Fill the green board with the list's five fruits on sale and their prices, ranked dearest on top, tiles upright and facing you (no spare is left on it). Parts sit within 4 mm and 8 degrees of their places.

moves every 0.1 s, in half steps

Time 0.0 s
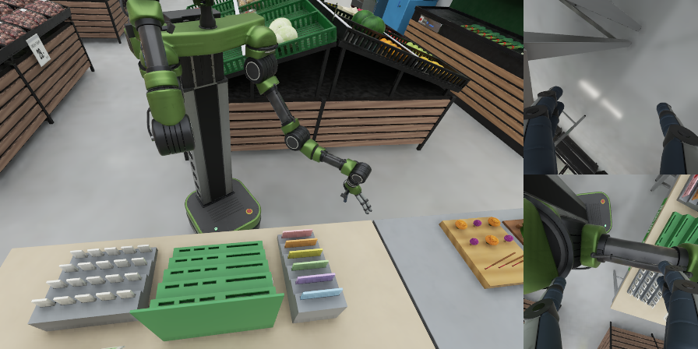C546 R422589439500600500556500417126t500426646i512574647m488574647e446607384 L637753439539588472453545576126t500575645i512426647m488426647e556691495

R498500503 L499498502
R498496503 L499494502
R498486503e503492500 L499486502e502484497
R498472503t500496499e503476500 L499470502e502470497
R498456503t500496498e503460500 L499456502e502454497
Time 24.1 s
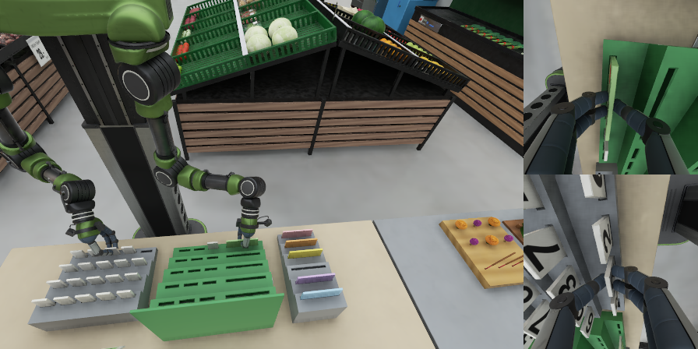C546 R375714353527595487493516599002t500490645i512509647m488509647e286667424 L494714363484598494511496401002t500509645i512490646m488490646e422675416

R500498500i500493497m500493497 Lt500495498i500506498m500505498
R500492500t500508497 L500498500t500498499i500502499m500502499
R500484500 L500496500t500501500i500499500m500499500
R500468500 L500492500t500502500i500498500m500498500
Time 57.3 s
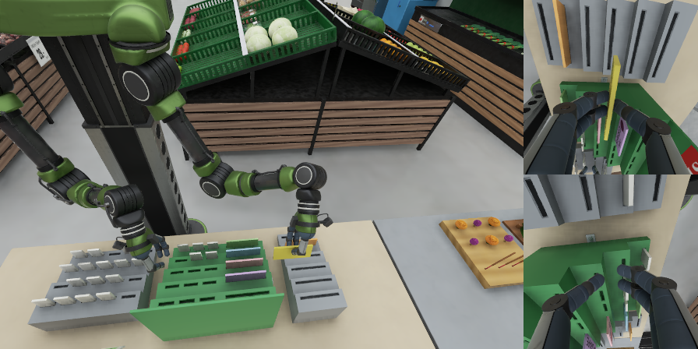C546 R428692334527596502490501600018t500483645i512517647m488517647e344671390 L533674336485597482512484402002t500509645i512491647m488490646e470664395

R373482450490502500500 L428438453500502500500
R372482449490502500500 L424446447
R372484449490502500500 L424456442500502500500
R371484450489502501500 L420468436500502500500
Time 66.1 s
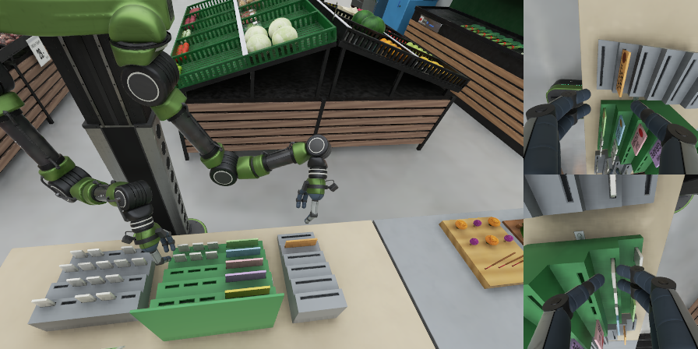C546 R433695341526597501488502599016t500483645i512516647m488516647e343672392 L548680375485597481514483402056t500537645i512464647m488465646e475663410

R365480467493502499500t500499500
R359484465493502499500
R358488463490504500500
R359488465490504500500
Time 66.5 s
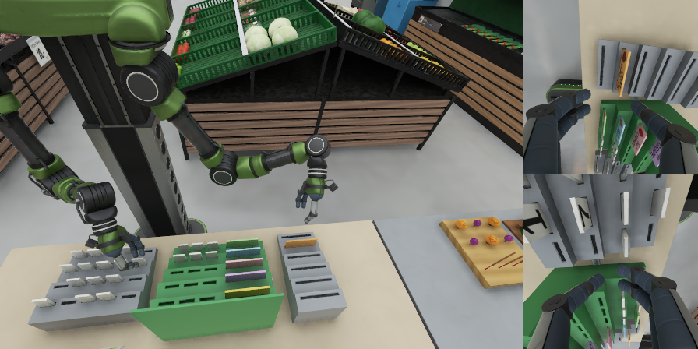C546 R411693335527596497490506599018t500482645i512517647m488517647e328675397 L547680375485597481514483402056t500537645i512464647m488465646e475663410

R359490465488504498500
R359490465490504500500
R358492463490504500500
R359492465490504500500
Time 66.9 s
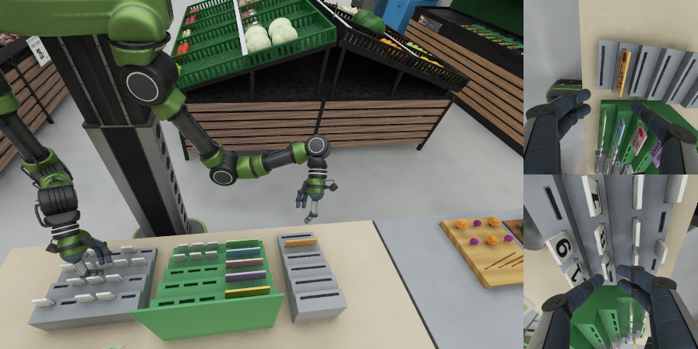C546 R385691327527596490492512599018t500482645i512517647m488517647e315675406 L548680375485597481514483402056t500537645i512464647m488465646e475663410

R368496466
R383500470
R415510478
R444518486
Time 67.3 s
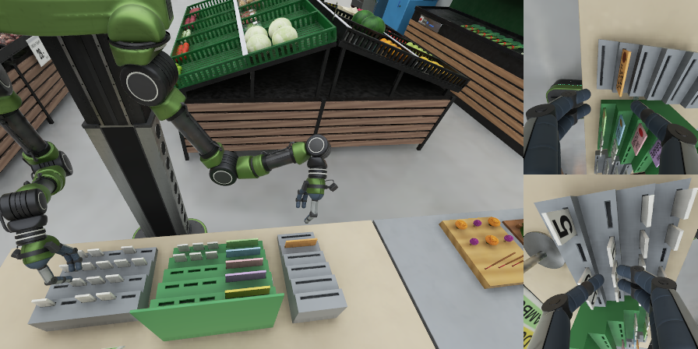C546 R368691323528595488493514599018t500482645i512517647m488517647e312674415 L548680375485597481514483402056t500537645i512464647m488465646e475663410

R474520494
R488518498
hold
hold
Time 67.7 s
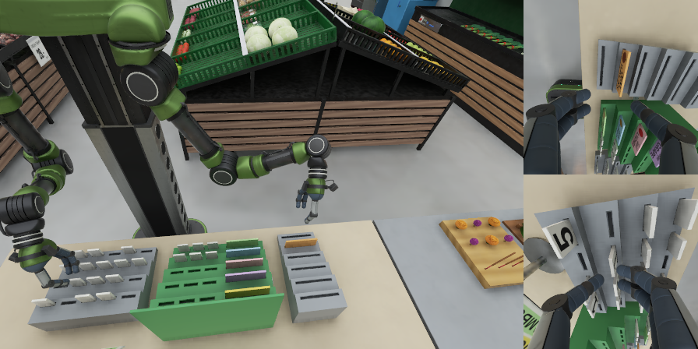C546 R365694322528595488493515599018t500482645i512517647m488517647e311674418 L548680375485597481514483402056t500537645i512464647m488465646e475663410

hold
hold
R496508502
R496520502497500500500
R496536502
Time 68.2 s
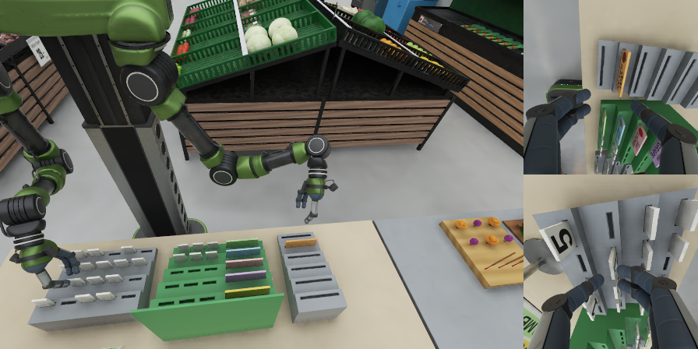C546 R365696322527595487493515599018t500482645i512517647m488517647e311674418 L548680375485597481514483402056t500537645i512464647m488465646e475663410

R499546502t500504500i500496500m500495500
R499544502i500495500m500494500
R499534502t500504500i500495500m500494500
Rt500505500i500495500m500494500
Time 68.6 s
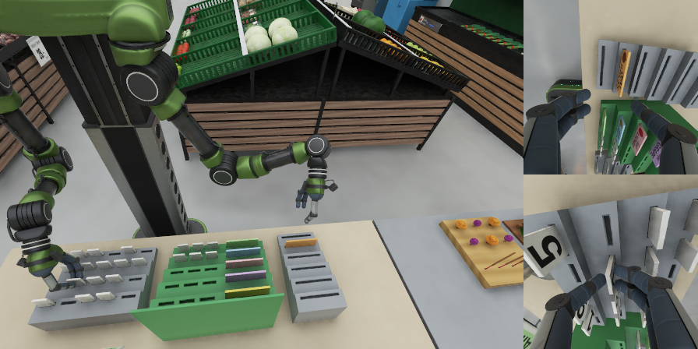C546 R365703322527595487493516599009t500486645i512512647m488511647e310673421 L548680375485597481514483402056t500537645i512464647m488465646e475663410

R498508503i500495500m500494500
R497502500t500505500i500495500m500494500
R497500500t500499500i500494500m500499499
R497492500t500503499i500498499m500497498
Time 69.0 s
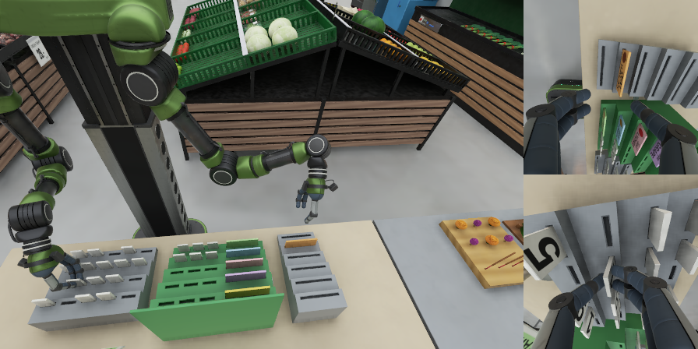C546 R365703322527595487493516599004t500487646i512508648m488508647e309673421 L548680375485597481514483402056t500537645i512464647m488465646e475663410

R499480502t500507497i500496498m500494497
R502456497t500511495i500495497m500493497
R509438492t500509496
R535430482t500509496i500493497m500492497
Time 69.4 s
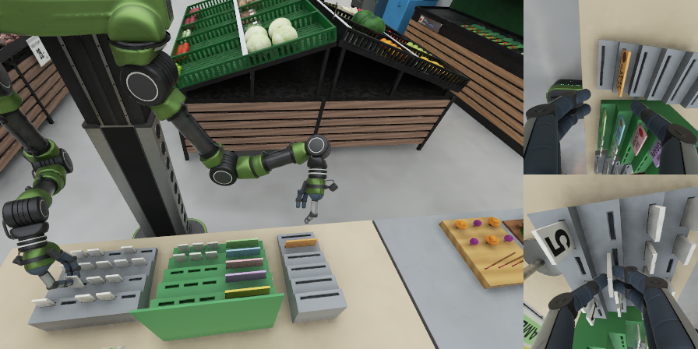C546 R366696321527595486493516598002t500490645i512509647m488508647e310674419 L548680375485597481514483402056t500537645i512464647m488465646e475663410

R566436476503500500500
R601450483
R624466499506498499500
R637480515506498499500
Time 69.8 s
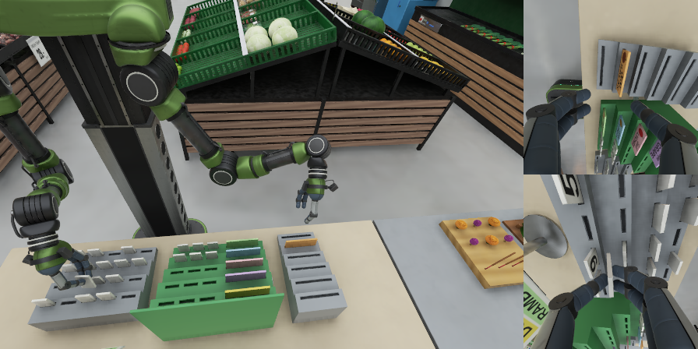C546 R382689318527596489493514599002t500490645i512509647m488508647e317675405 L548680375485597481514483402056t500537645i512464647m488465646e475663410

R639486521507498501500
R641488523507498501500
R641488523508498499500
R641488523508496499500
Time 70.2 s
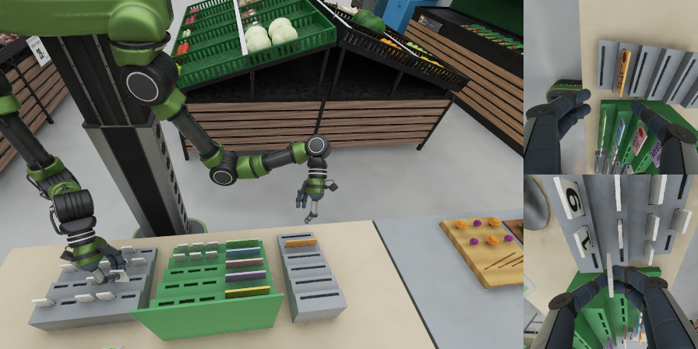C546 R406687322526596493492510599002t500490645i512509647m488508647e329674394 L548680375485597481514483402056t500537645i512464647m488465646e475663410

R639490521508496499500
R641490523507498501500
R641490523507498501500t500507498
R641490523507498501500
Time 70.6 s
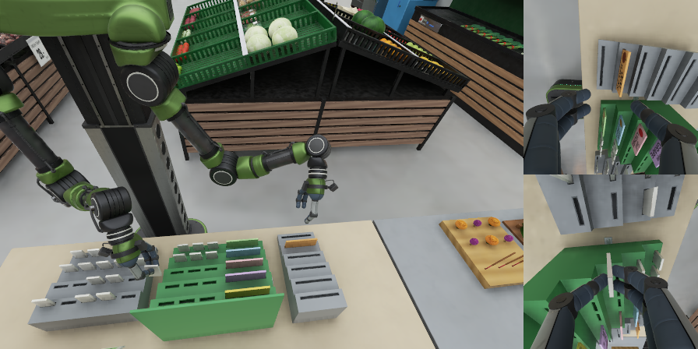C546 R427686325526597497490505599002t500490645i512509647m488508647e345670386 L548680375485597481514483402056t500537645i512464647m488465646e475663410

R639490524506498499500
R639492524506498499500
R638494523504498498500
R629496521
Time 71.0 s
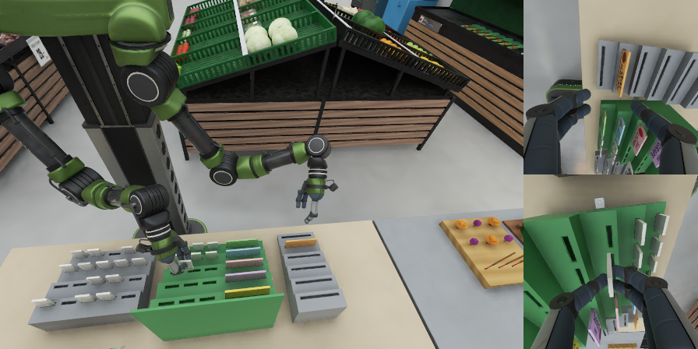C546 R454685329525597501489502599002t500490645i512509647m488508647e362662382 L548680375485597481514483402056t500537645i512464647m488465646e475663410

R613500519
R582508516501500498500
R551514510
R523516506
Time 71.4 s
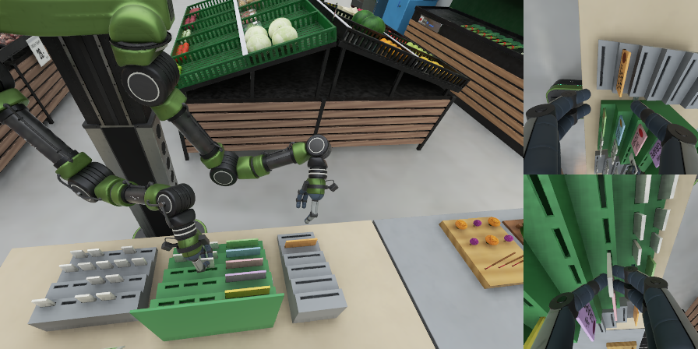C546 R467687332525597502489501599002t500490645i512509647m488508647e373655381 L548680375485597481514483402056t500537645i512464647m488465646e475663410

R508514503
hold
hold
Ri500492496
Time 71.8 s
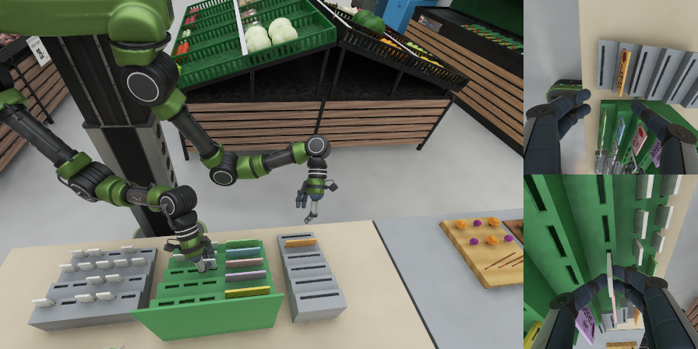C546 R468688332526597502489501599002t500490645i512509647m488508647e374654381 L548680375485597481514483402056t500537645i512464647m488465646e475663410

R499498502
hold
hold
R497504500500496500500
R497512500500494500500
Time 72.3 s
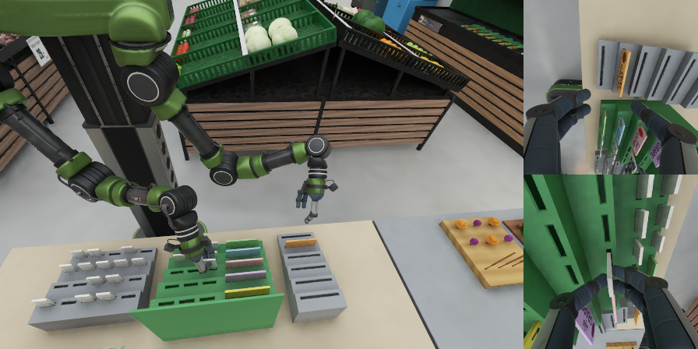C546 R468688332526597502489501599002t500490645i512508647m488508647e374654381 L548680375485597481514483402056t500537645i512464647m488465646e475663410

R497520500
R496524502
R497524500501498498500
R497524500503500500500
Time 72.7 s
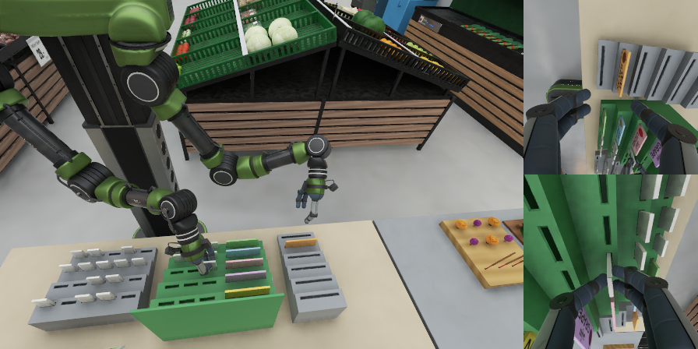C546 R468692332526597503486501599002t500490645i512508647m488508647e373655381 L548680375485597481514483402056t500537645i512464647m488465646e475663410

R497518500
hold
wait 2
Rt500504499i500496499m500496499
R499496502t500500501i500500501m500499500
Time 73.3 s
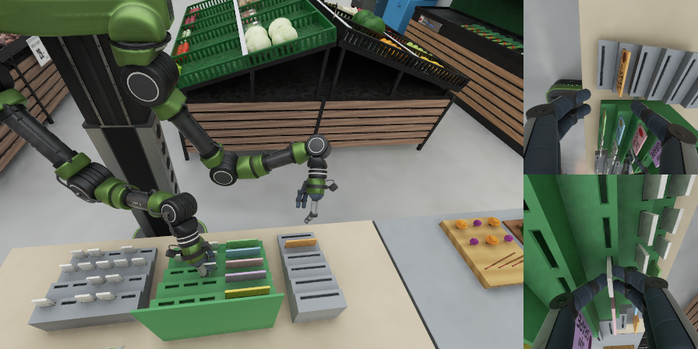C546 R468695332526597504486499599002t500490645i512508647m488508647e373655380 L548680375485597481514483402056t500537645i512464647m488465646e475663410

R499492502t500498500i500502500m500501500
R499488502t500497499i500503499m500503499
R499476502t500496499i500504499m500504499
R493462502t500494500i500506500m500508500
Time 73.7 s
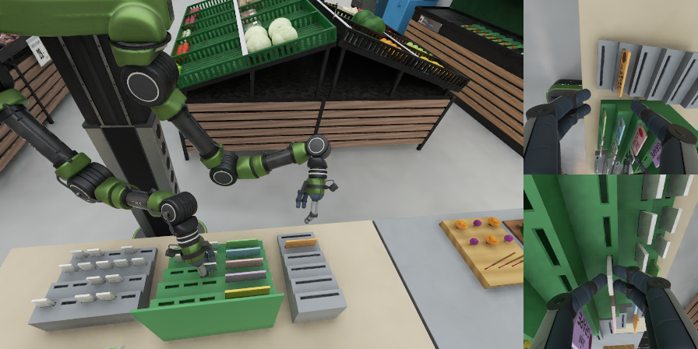C546 R468693332526597504486499599008t500487645i512512646m488511647e373655380 L548680375485597481514483402056t500537645i512464647m488465646e475663410

R475456506t500496500m500507500
R448458507
R413476513497500500500t500499500i500502500m500502500
R384494517494502501500
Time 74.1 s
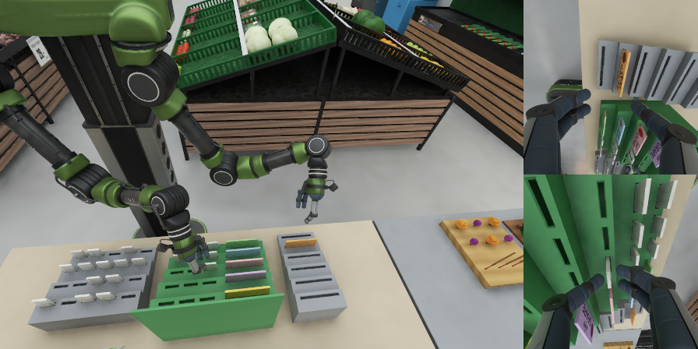C546 R462687332526597504486500599017t500483645i512516647m488517647e369658381 L548680375485597481514483402056t500537645i512464647m488465646e475663410

R364510522490504500500
R358518525488506498500
R356522526486506499500
R356524526486506499500
